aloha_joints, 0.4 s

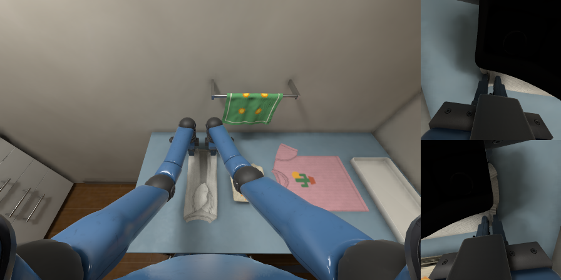R joints -20 42 46 0 -87 -70, 630 -16 17, 0 1 -100, 100 -1 0, 12. L joints -11 35 57 0 -92 -79, 630 106 16, 1 0 -100, -100 1 -1, 16. Torso joints 671. Base. Head 0 52. Camera 104 0 791, 62 0 -78, 0 -100 0
[-0.197, 0.619, 0.998, -0.002, -1.610, -1.385, 0.17, -0.346, 0.728, 0.804, 0.005, -1.527, -1.219, 0.13, 0.671, 0.000, 0.000, 0.000, 0.001, 0.901]

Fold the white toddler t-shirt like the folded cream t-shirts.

[-0.198, 0.597, 1.026, -0.002, -1.620, -1.384, 0.00, -0.349, 0.701, 0.840, 0.005, -1.542, -1.216, 0.00, 0.671, 0.000, 0.000, 0.000, 0.001, 0.904]
